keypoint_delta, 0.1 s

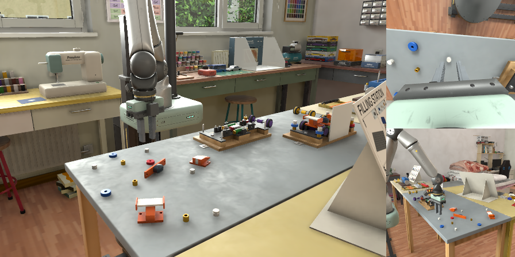R -144 321 905, 1 100 1, 70 -1 72, 28. Camera 373, 0 31 95, 100 0 0

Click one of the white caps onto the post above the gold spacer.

R497506498499500499499501499
